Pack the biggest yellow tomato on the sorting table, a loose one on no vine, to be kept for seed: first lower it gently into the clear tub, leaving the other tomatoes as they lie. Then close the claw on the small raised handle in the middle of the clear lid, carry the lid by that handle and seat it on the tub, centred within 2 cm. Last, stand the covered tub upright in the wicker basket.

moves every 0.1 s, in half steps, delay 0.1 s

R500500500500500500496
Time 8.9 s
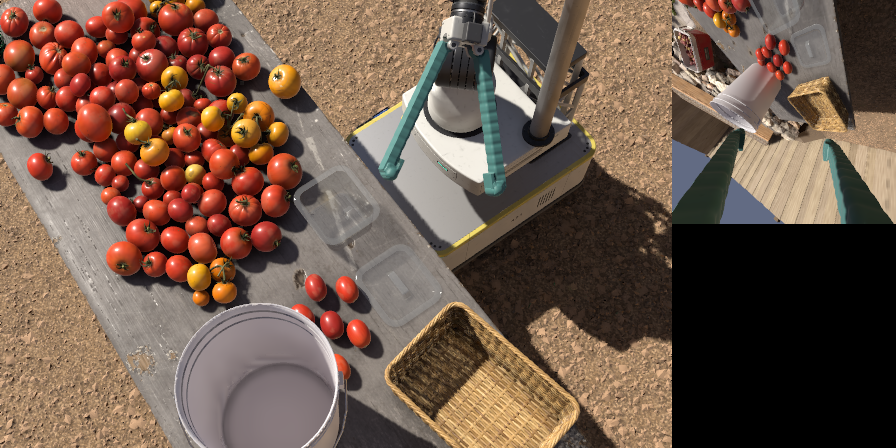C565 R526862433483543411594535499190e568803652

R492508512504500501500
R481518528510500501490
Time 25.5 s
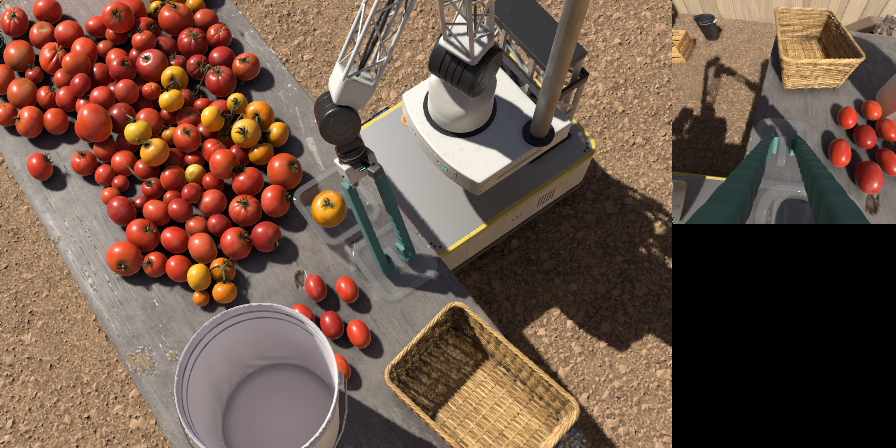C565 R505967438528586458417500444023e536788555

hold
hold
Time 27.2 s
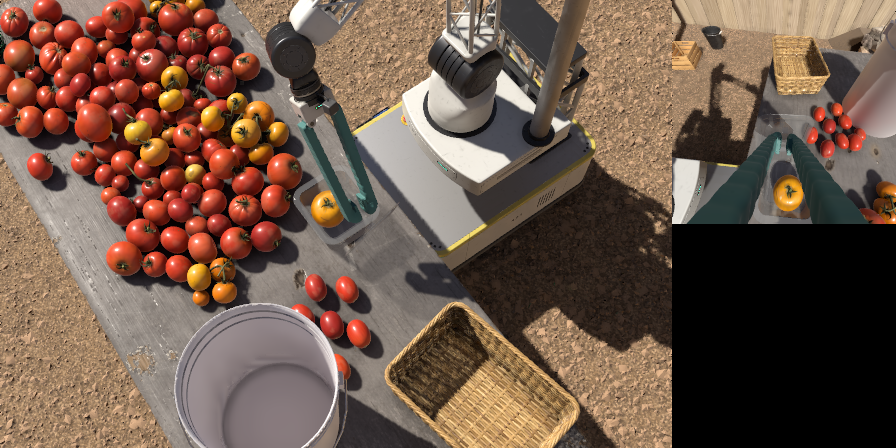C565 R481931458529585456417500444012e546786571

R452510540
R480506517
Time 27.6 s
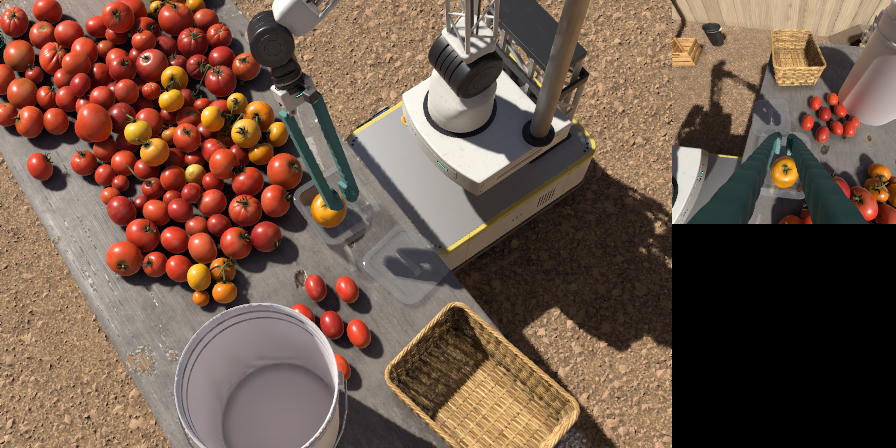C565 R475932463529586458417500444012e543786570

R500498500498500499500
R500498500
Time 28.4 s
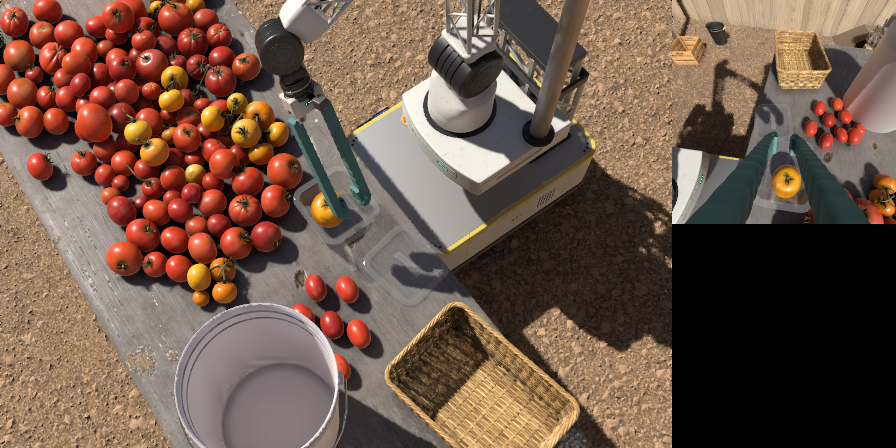C565 R482932458530586459419500441032e544786570

R583500442500488500500
R584506441498488499500
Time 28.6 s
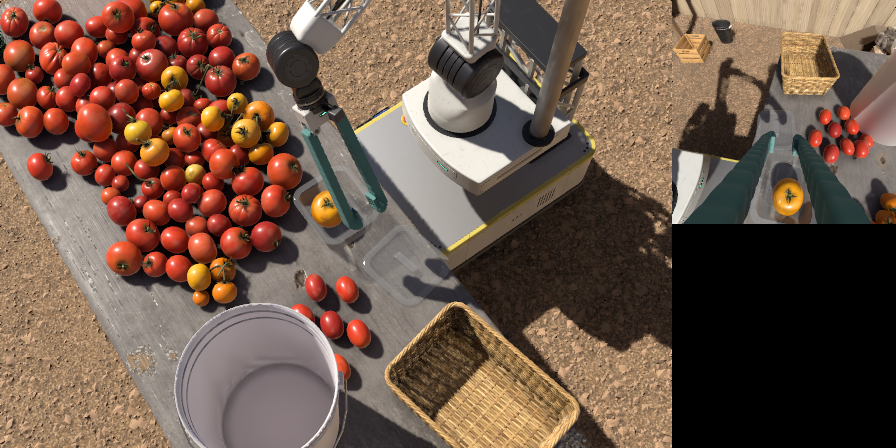C565 R490932452531587461422500438042e545786569

R583516442498486499500
R573538447497486497500
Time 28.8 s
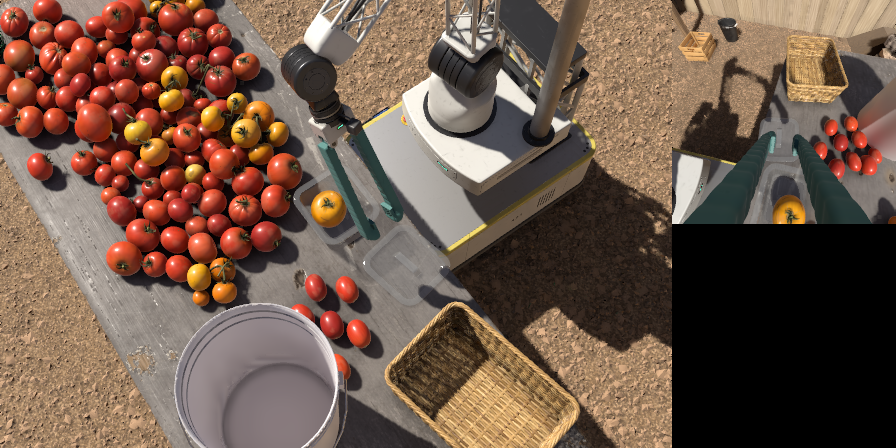C565 R499933446532587463425500434042e546786569

R562560456497490497500
R542578470
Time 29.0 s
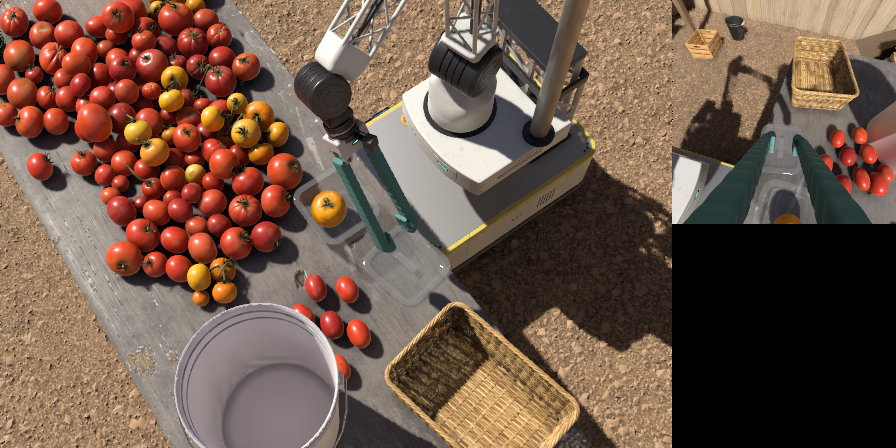C565 R507937440534588465428500431042e545786566

R526584483497498497500
R511576494
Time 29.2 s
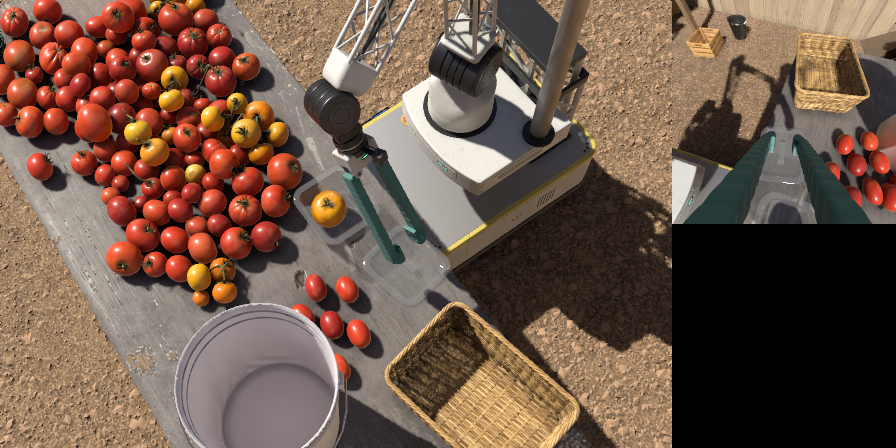C565 R511946438534587466429500430042e542787562

R501560498
R499534502
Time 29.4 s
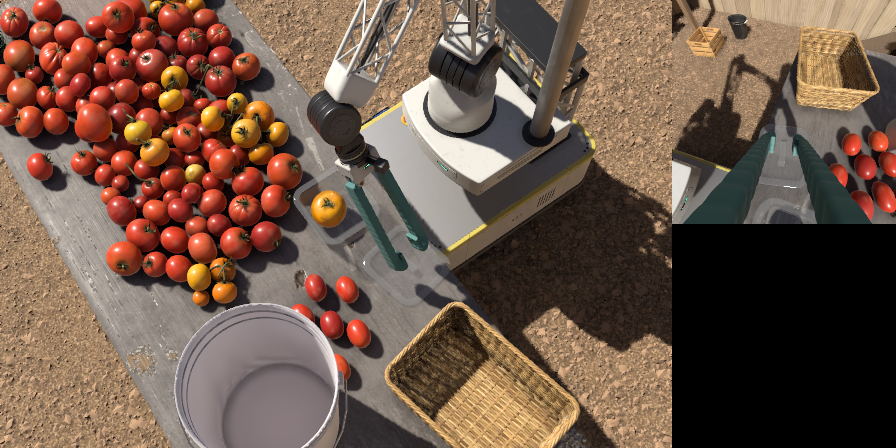C565 R512955437535587465429500429042e538788556

hold
hold
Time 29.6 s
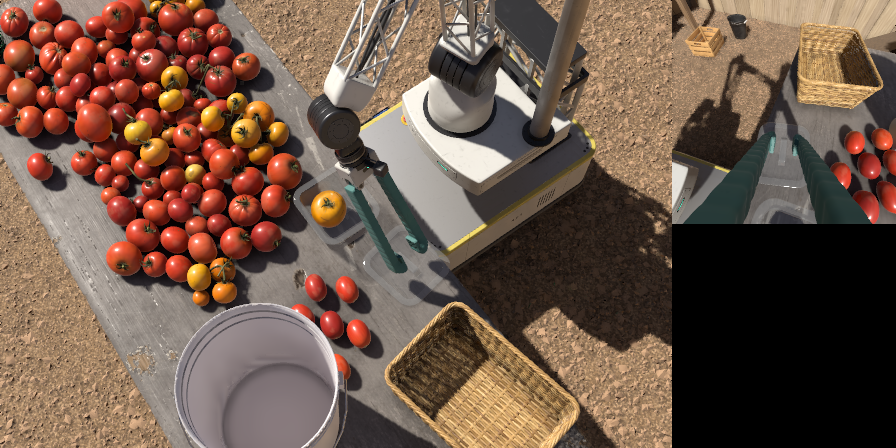C565 R512957437536587465429500429042e537788555

R501502498
R504516495
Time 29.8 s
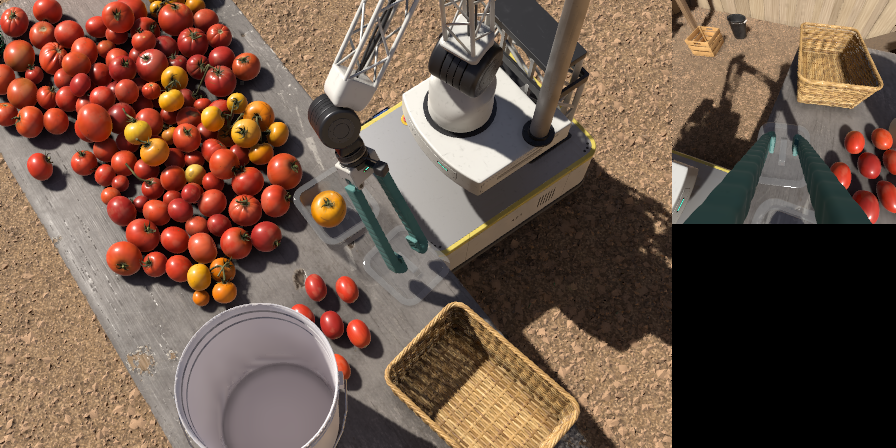C565 R512957437535587465429500429042e537788555

R507530492499500502500
R505536494
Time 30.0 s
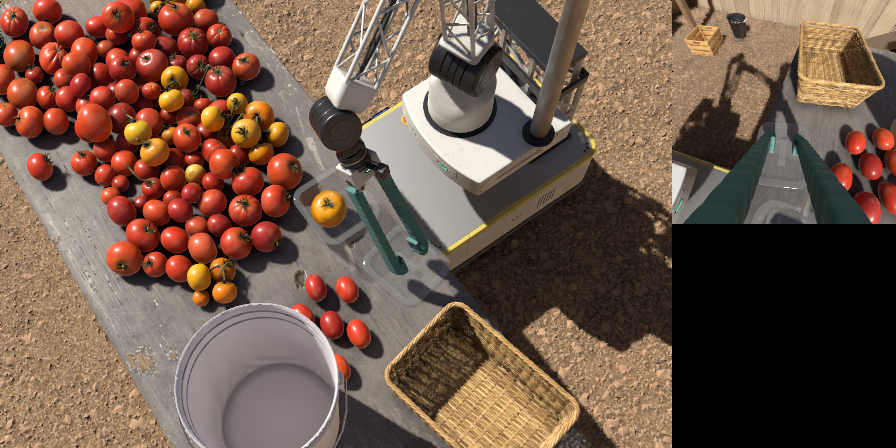C565 R512960436535587465429500429042e536788553

R503534497
R500528497
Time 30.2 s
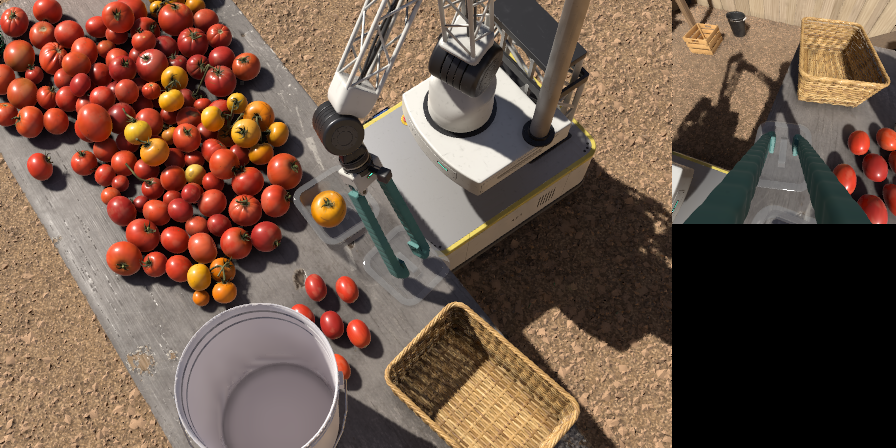C565 R513964436535587464429499429042e535788551

R500522500
R499512502
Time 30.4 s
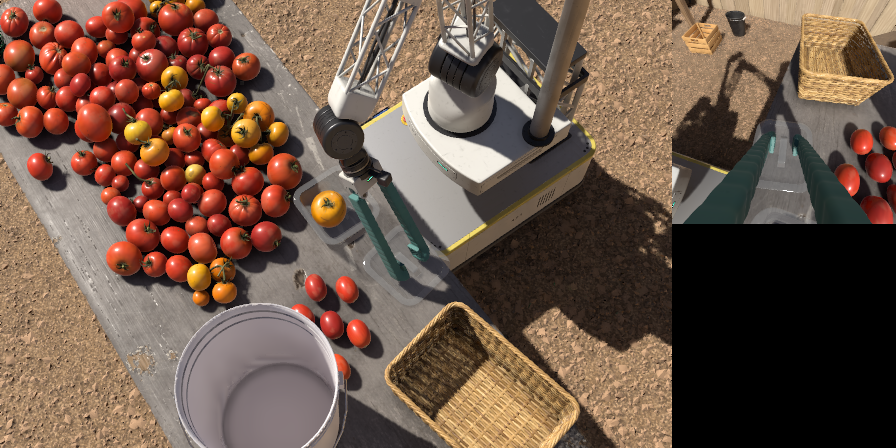C565 R513966436535587464429499429042e534789550

hold
hold
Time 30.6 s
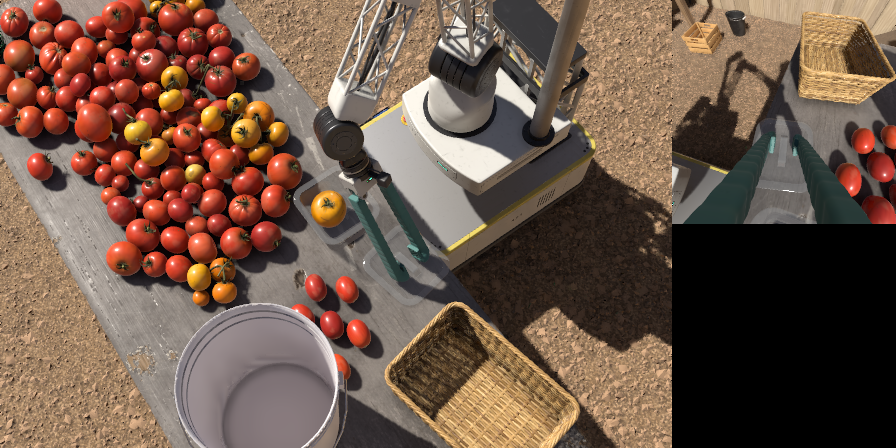C565 R513967436535587464429500429042e533789549

R500500500500500500470
hold
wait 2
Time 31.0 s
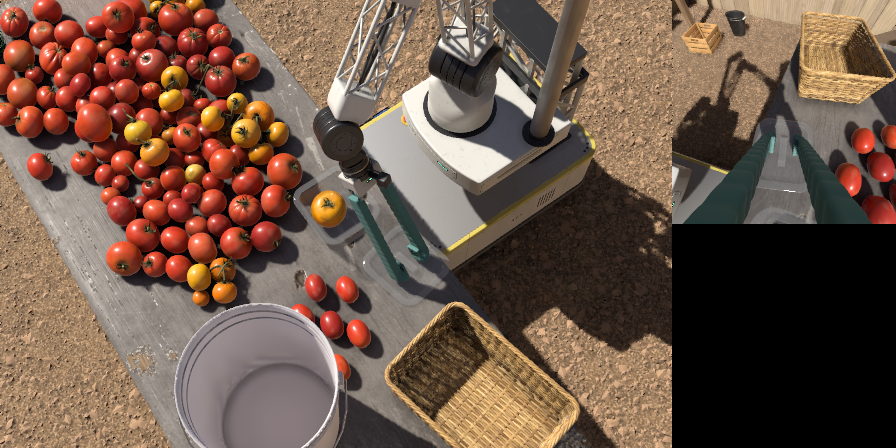C565 R513967436535587464429500429037e533789549

hold
hold
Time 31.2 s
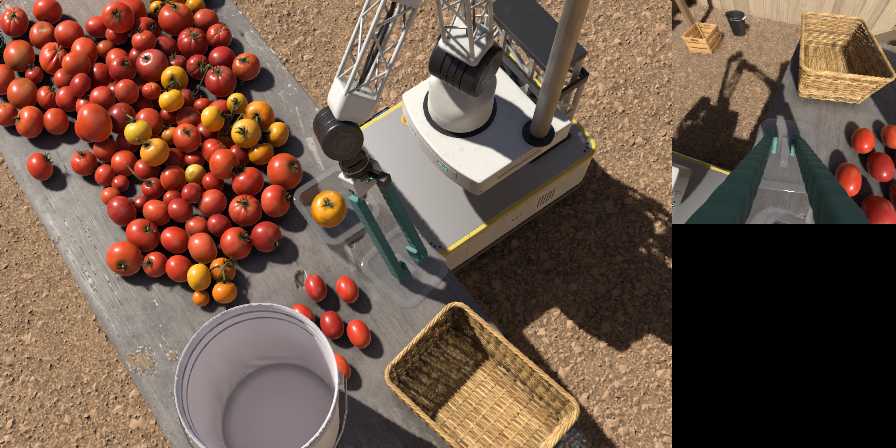C565 R513967436535587464429500429022e533789549

hold
hold
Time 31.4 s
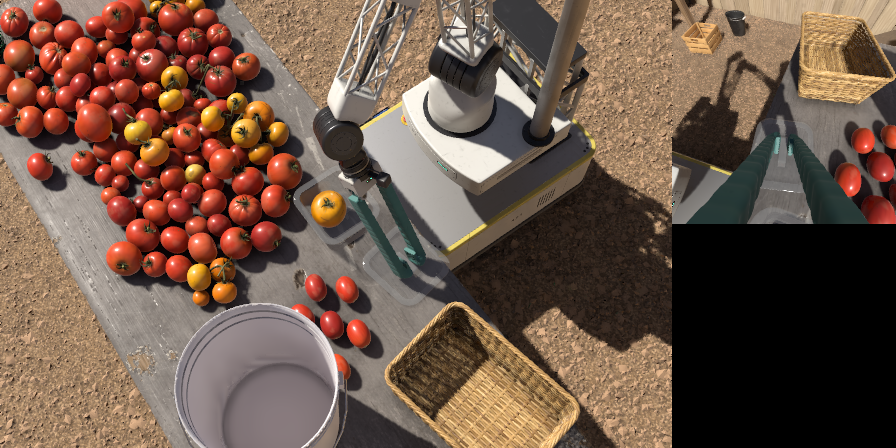C565 R513967436535587464429500429017e533789549

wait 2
R504480498
R507456495
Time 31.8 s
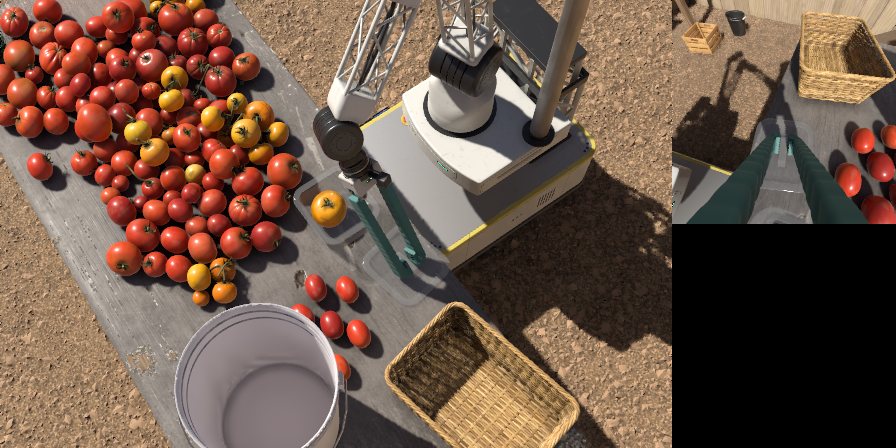C565 R513966436535587464429500429016e534789550

R507428492
R508410491500500500500
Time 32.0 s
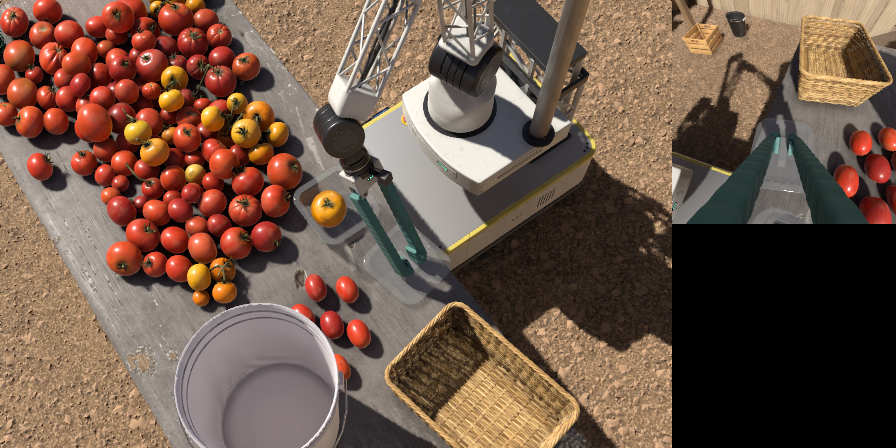C565 R513961435534587464429499430016e538788554

R507398492
R501396498
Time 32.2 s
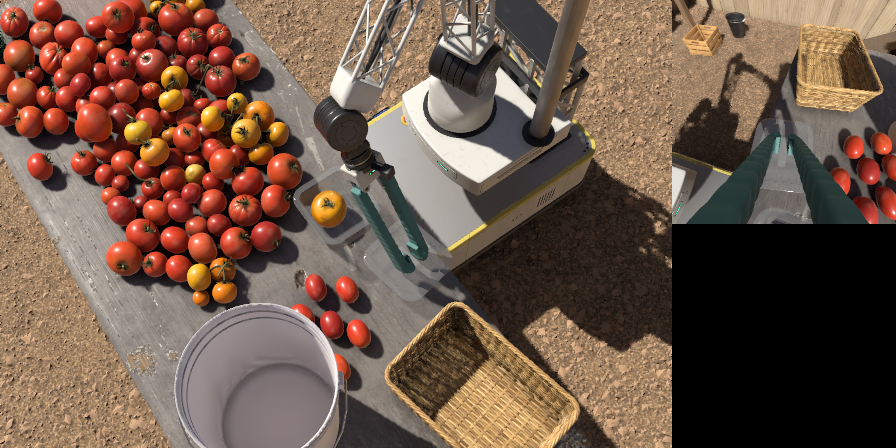C565 R514950434534587465429499430016e542787560

R485402511
R467414522498504499500
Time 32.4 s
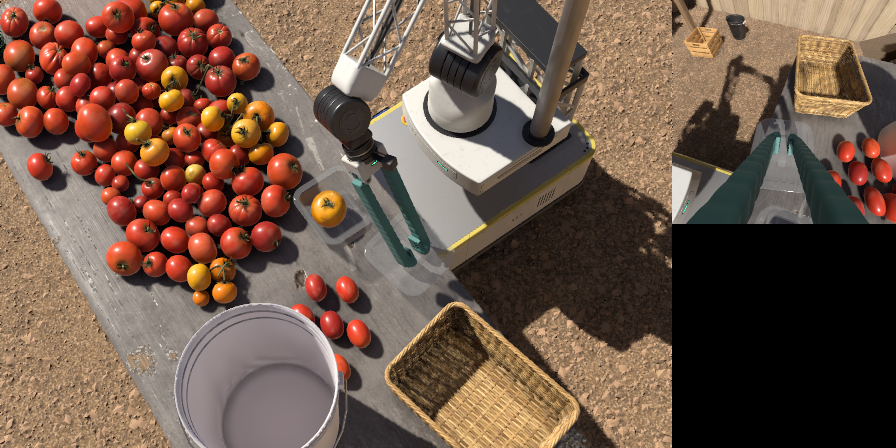C565 R514939434534587465429499430016e545786565

R443448541500506497500
R426480557501510498500
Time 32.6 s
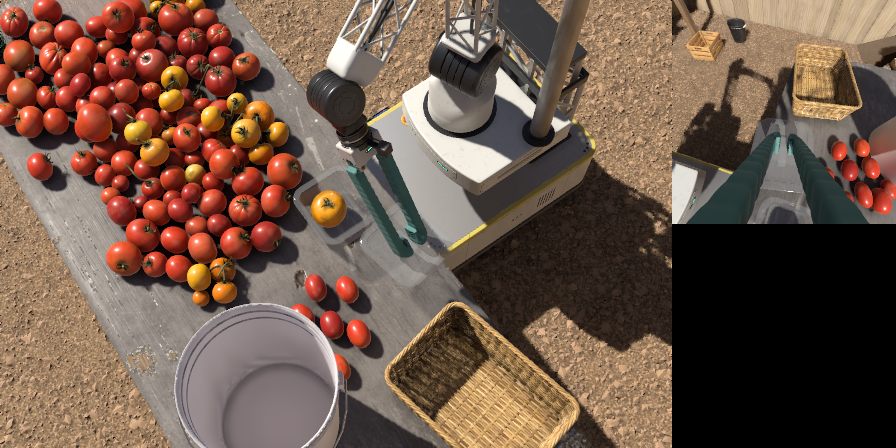C565 R511932436534587464428499430016e547786567

R416500562500510500500
R413506562503512503500
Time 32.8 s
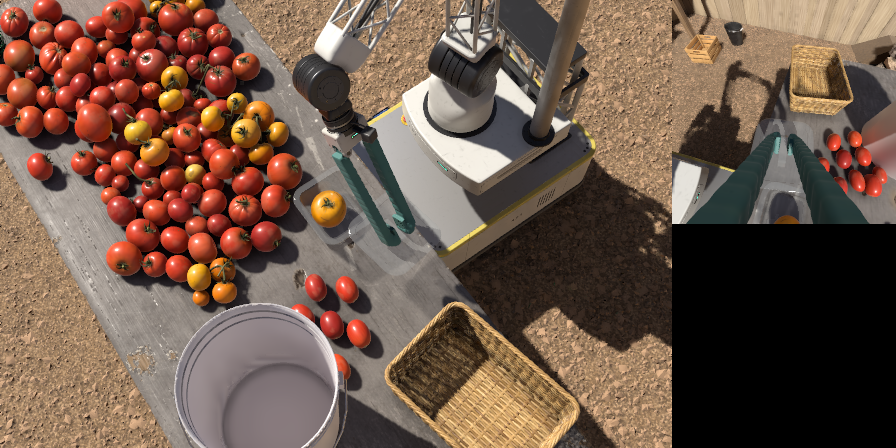C565 R504930442534586462426500433016e547786569

R413510562505512504500
R415510564505510504500
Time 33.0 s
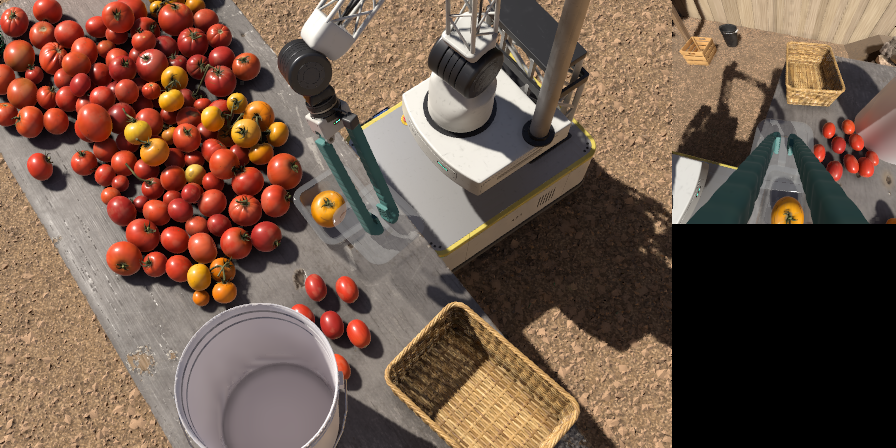C565 R492930450532586460422500437016e546786570

R419510562505510504500
R426510557506510502500
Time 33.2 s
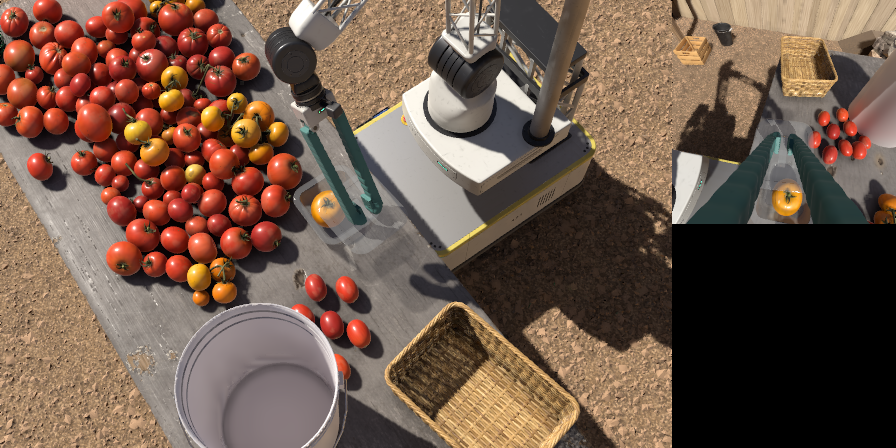C565 R483931457531586458420499440016e545786570

R442506545
R458504530503504503500
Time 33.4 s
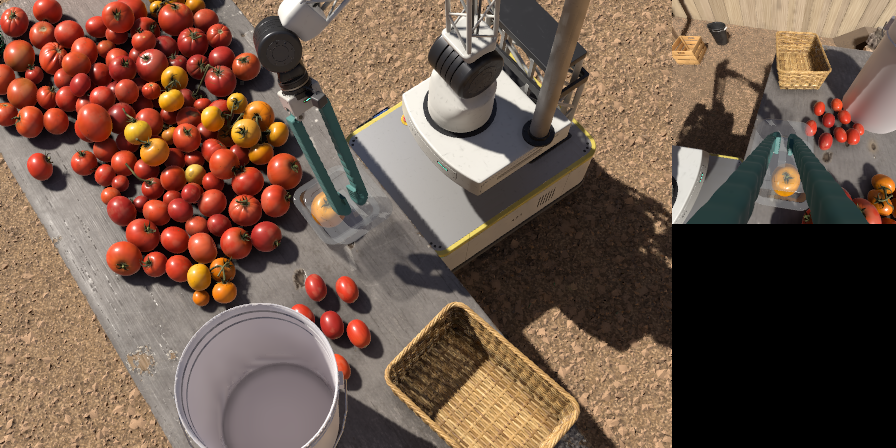C565 R476931463529586458418500442016e543786569

R478504513
R493502505
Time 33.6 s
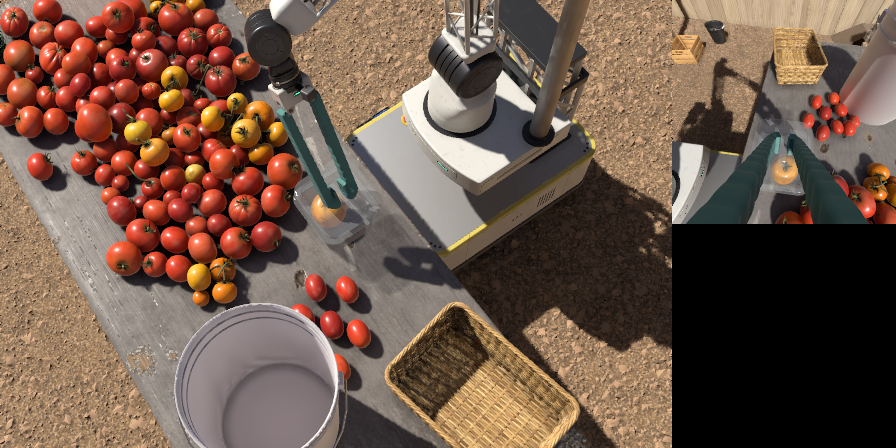C565 R472932466529586458418500443016e542786569

hold
hold
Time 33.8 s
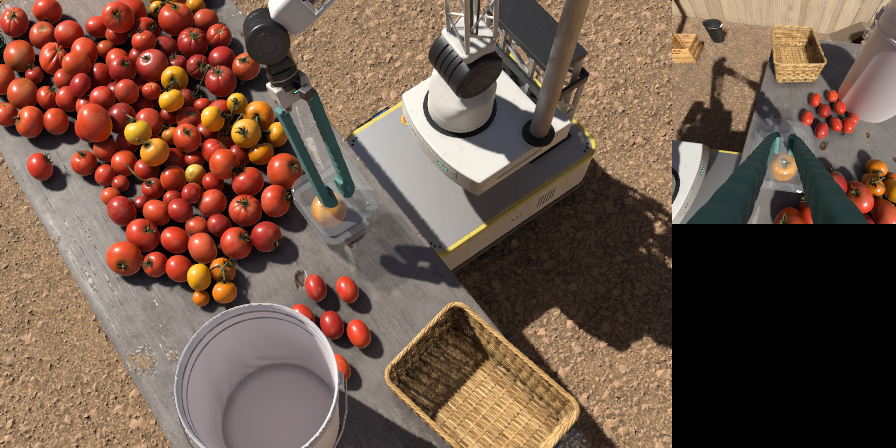C565 R472932466528587459418500443016e542786569

hold
R498522499500502500500
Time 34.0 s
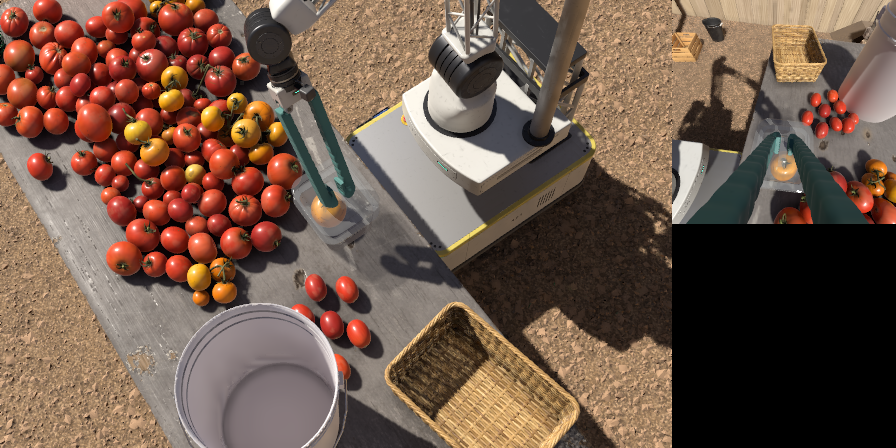C565 R472932466528587459418499443016e543786570

R498542499
R498544499
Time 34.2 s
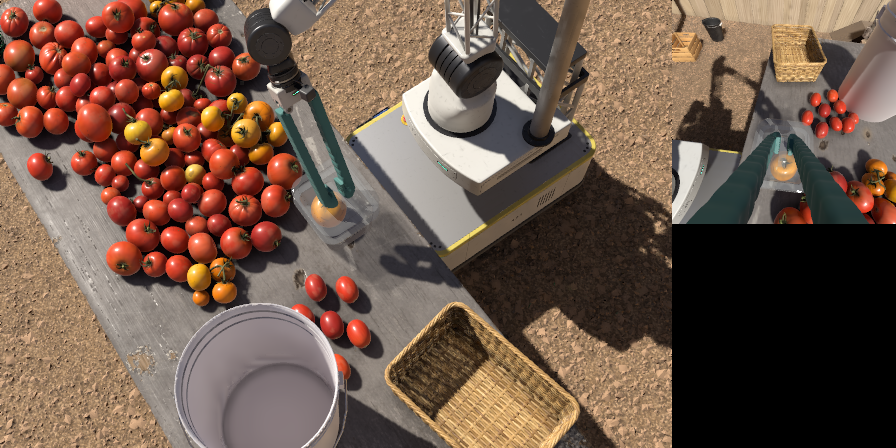C565 R472935465527587458417499444016e541786568

R499534502
R500524500
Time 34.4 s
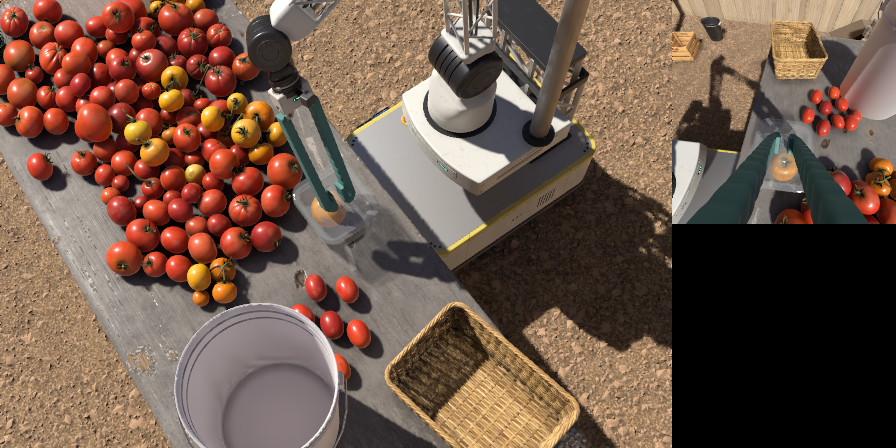C565 R472939465528586458417500444016e539787567

R500518500502500501511
R500510500
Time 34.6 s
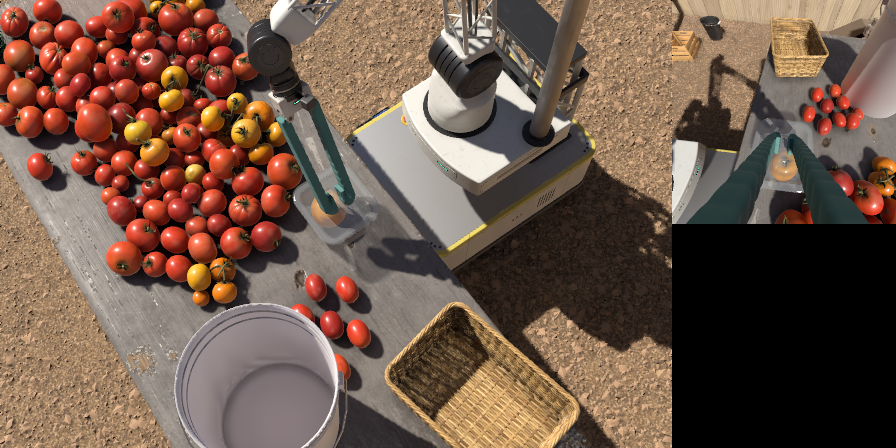C565 R472941465528587458417500444016e538787567

hold
hold
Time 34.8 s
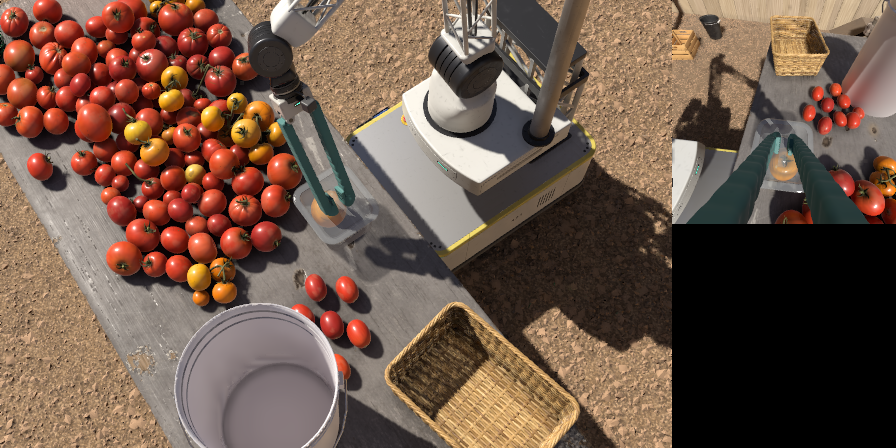C565 R472942465527587459417500444020e538787567

hold
hold
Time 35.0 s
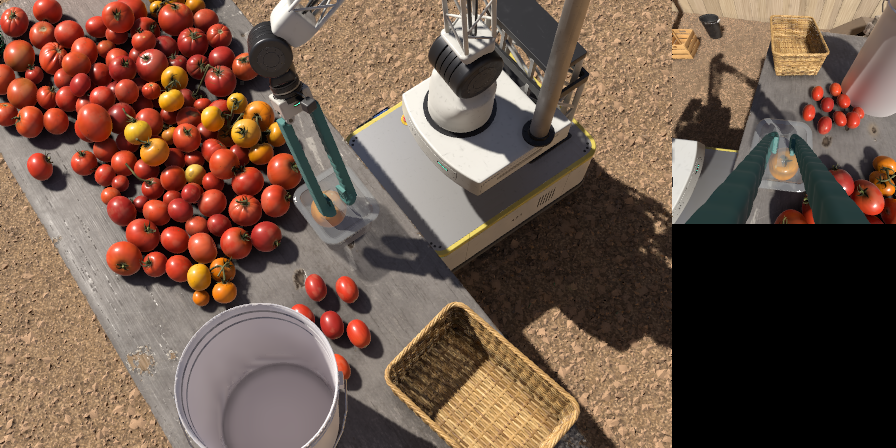C565 R471942465527587459417500444027e538787567

R502500501500500500540
R502494501507500504540
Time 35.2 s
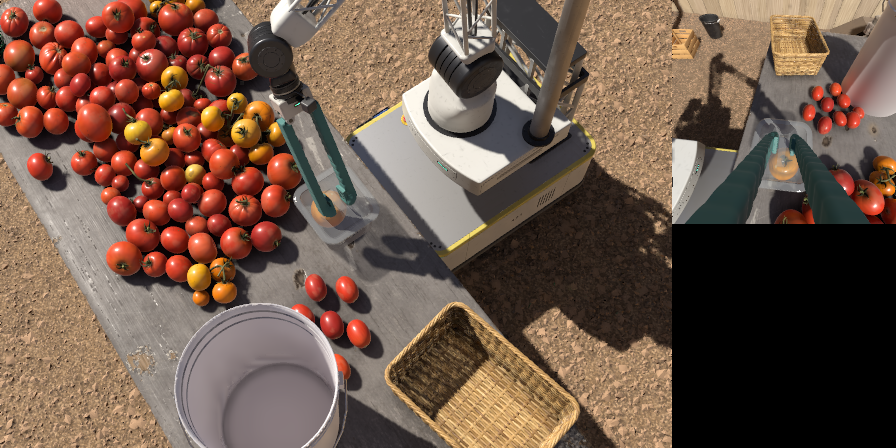C565 R471942465527587459417500444028e538787567

R503488500512500508540
R503486500515500510540
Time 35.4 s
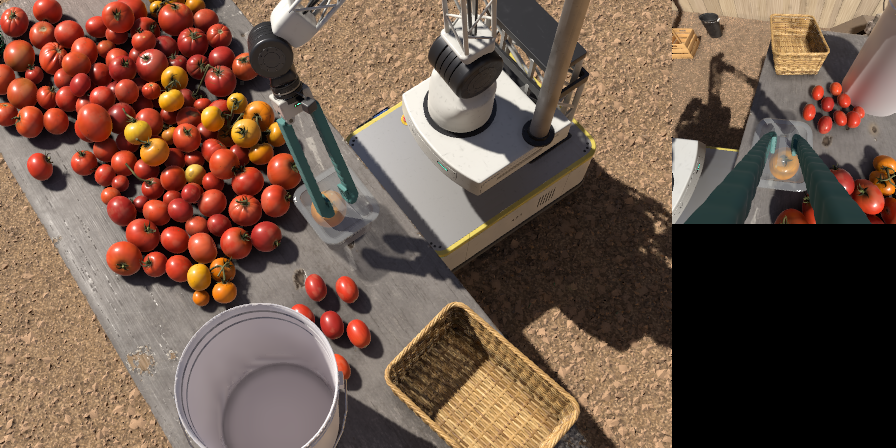C565 R471942466527588461417500444041e539787567

R500488500513500509540
R500494497509500505540
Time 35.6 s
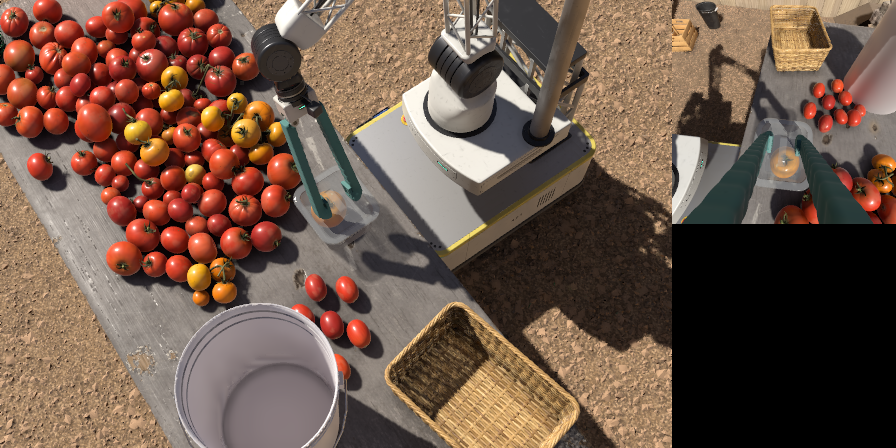C565 R472940465522592467417500444063e542786568

R500498500502500501540
R500500500498500499540
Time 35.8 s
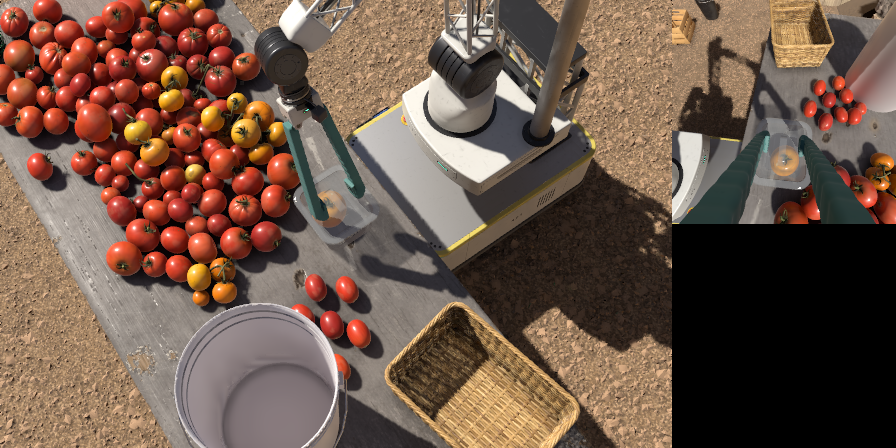C565 R472940465521593469417500444077e542786568

R500500500498500499540
R498500499500500500540
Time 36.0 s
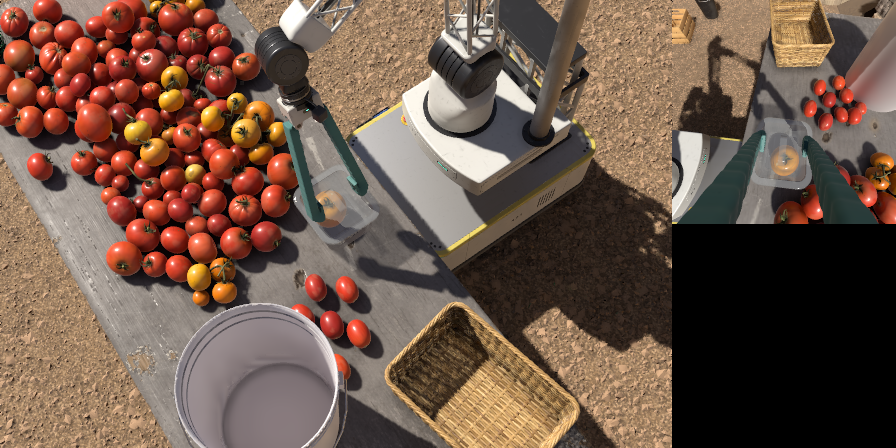C565 R472940465521593469417500444095e543786568

R500500500500500500540
R500500500500500500540
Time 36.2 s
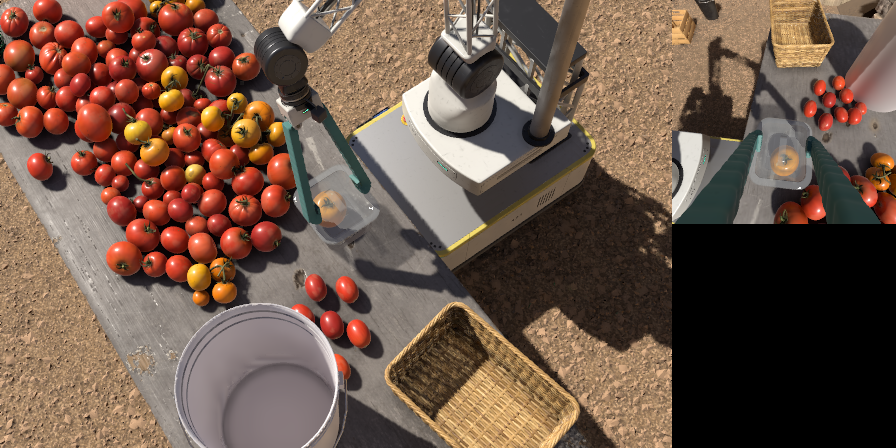C565 R472940465521593469417500444113e542786568

R500500500500500500540
R500498500500500500540
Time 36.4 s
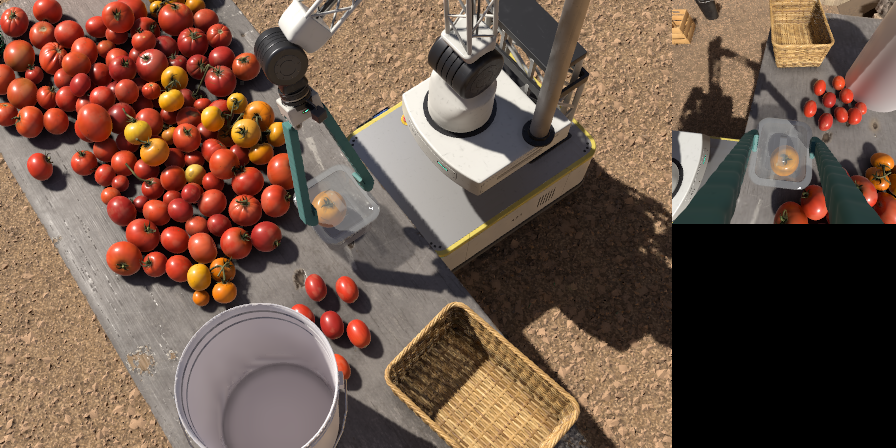C565 R472940465521593469417500444131e542786568

R500500500500500500540
R500500500500500500540
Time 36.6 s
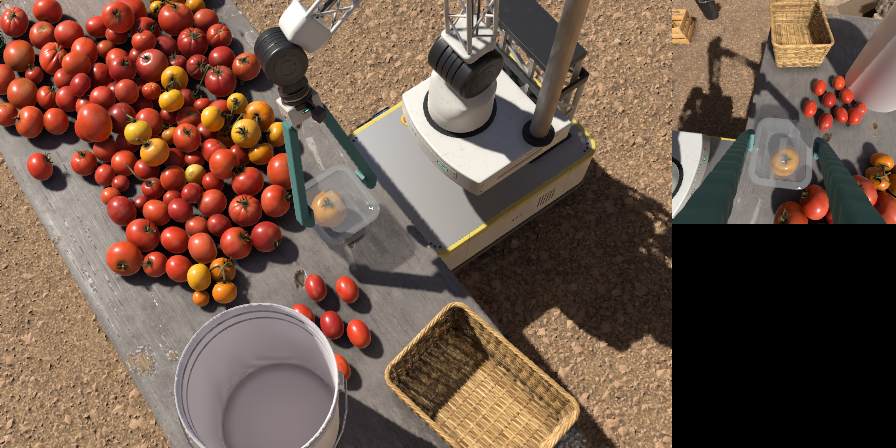C565 R472940465521593469417500444153e542786568

R500500500500500500532
hold
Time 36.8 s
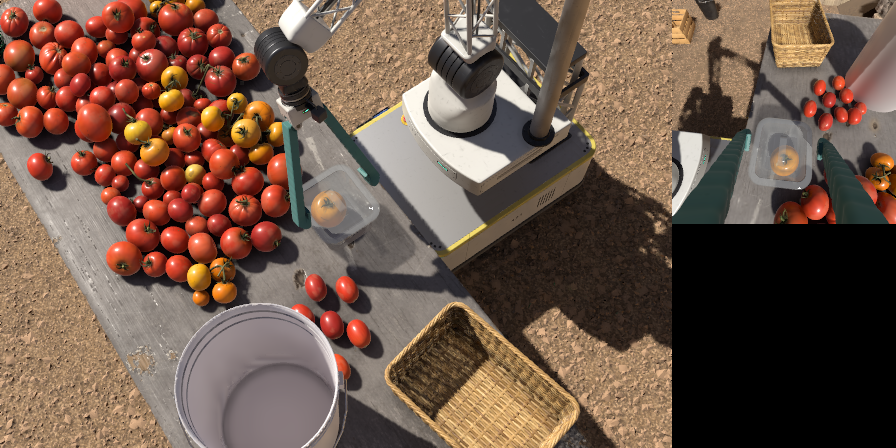C565 R472940465521593469417500444167e542786568

hold
hold
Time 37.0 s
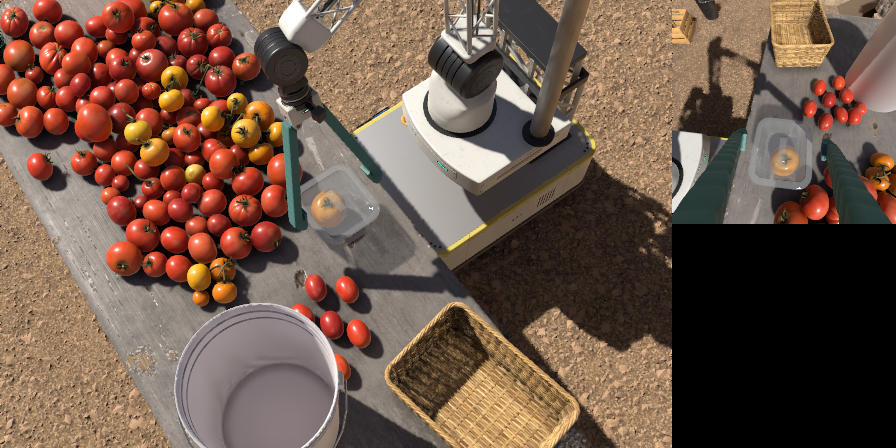C565 R472940465521593469417500444189e542786568

hold
hold
R500518500
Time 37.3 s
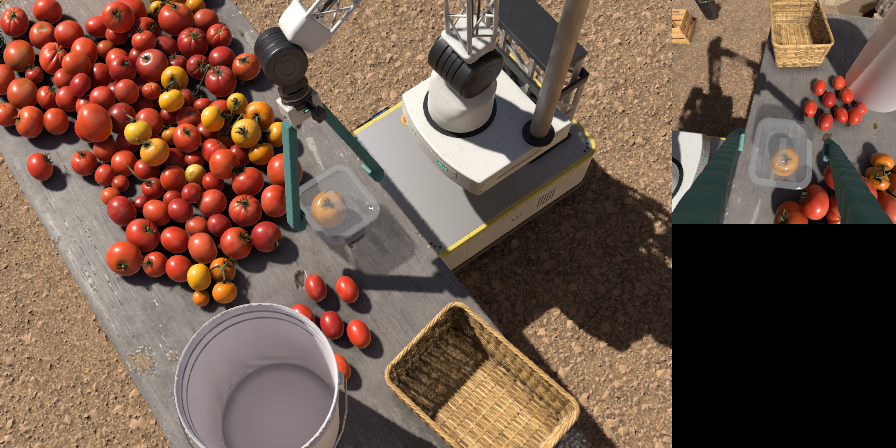C565 R472940465521593469417500444190e542786568

R502536501
R502554501
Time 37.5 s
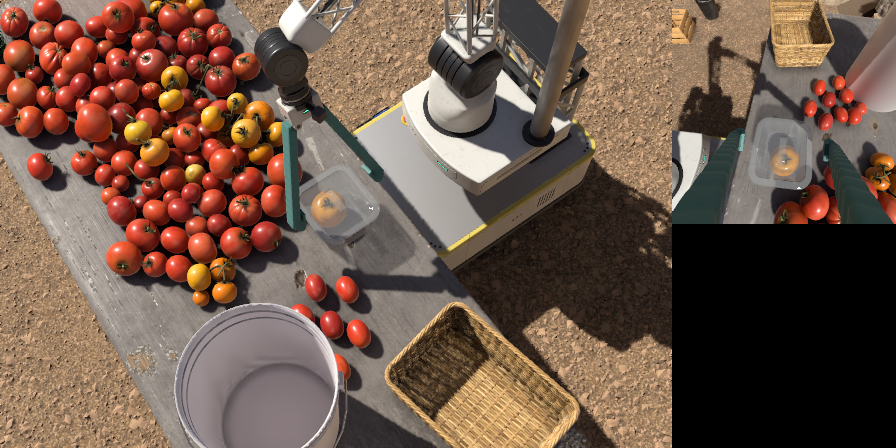C565 R472942465521593469417500444190e541786567

R502560501
R500554500
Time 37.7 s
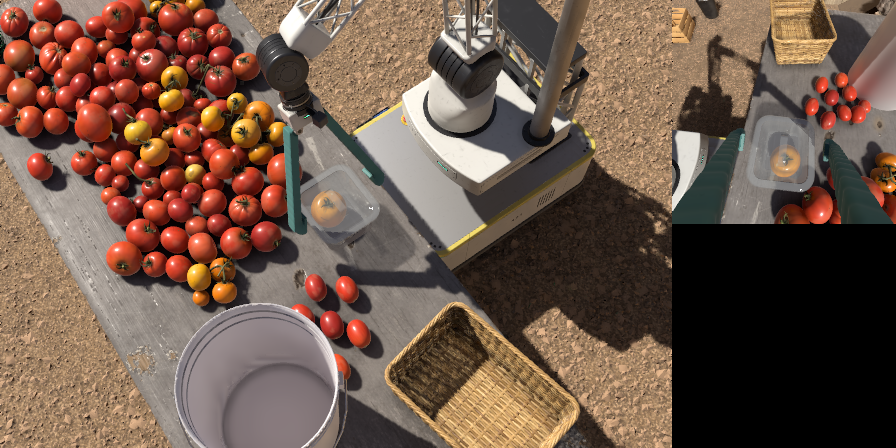C565 R472946465521593469417500444190e540787566

R500542500
R499532502
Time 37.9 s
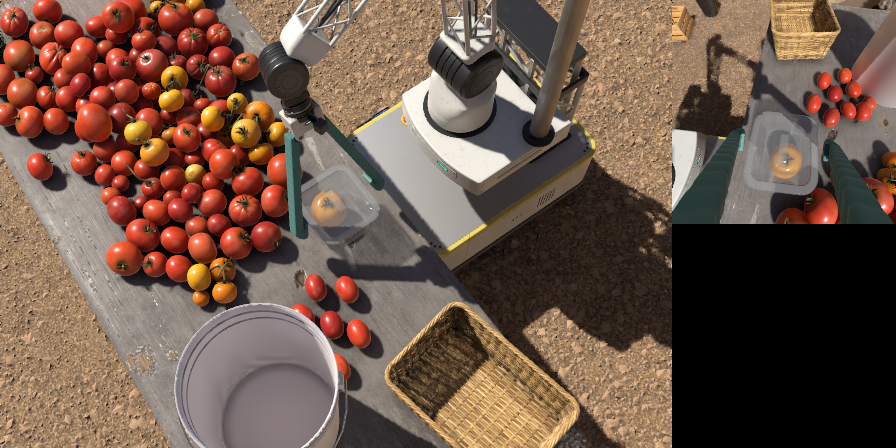C565 R472953465521593469417500444190e537787564

R499526502
R500514500
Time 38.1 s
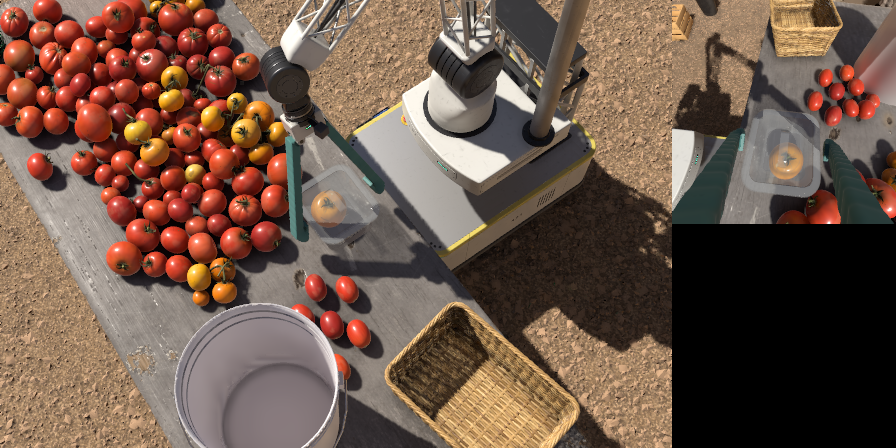C565 R472957465521593469417500444190e534787562

hold
hold
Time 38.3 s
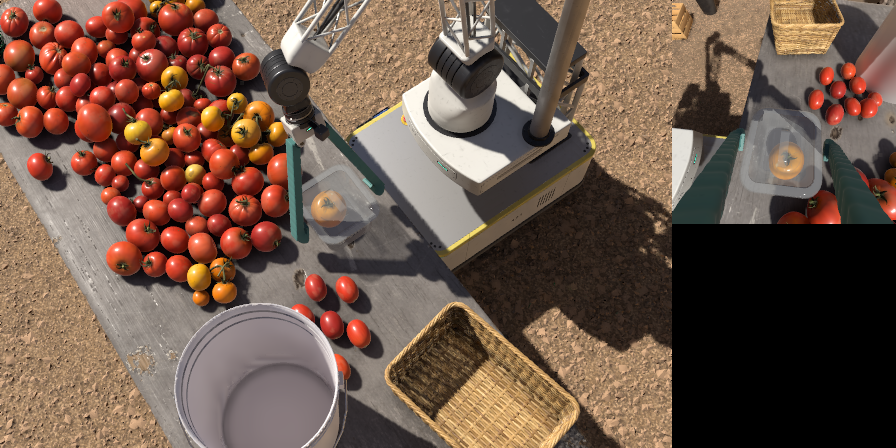C565 R472958465521593469417500444190e534787562

R500500500500500500479
hold
